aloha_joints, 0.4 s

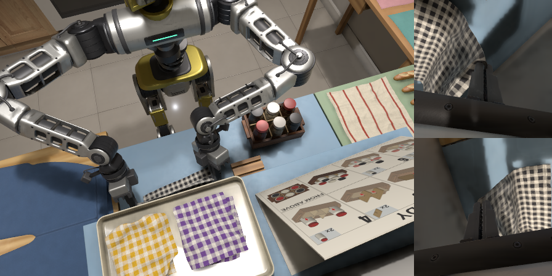R joints 113 53 -124 115 -116 54 -21, 511 -227 1032, 54 3 -84, -84 -4 -54, 2. L joints 92 22 -98 103 61 -79 -156, 499 35 1029, 49 0 -87, 77 47 44, 2. Torso joints 484. Base. Camera 713 -22 1849, -38 7 -92, 28 96 -4
[1.610, 0.383, -1.705, 1.805, 1.059, -1.387, -2.726, 0.02, 1.967, 0.927, -2.162, 2.000, -2.022, 0.944, -0.372, 0.02, 0.484, 0.000, 0.000, 0.000]

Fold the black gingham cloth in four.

[1.560, 0.368, -1.753, 1.759, 0.966, -1.332, -2.721, 0.02, 1.869, 0.903, -2.172, 1.955, -2.178, 0.868, -0.309, 0.00, 0.484, 0.000, 0.000, 0.000]
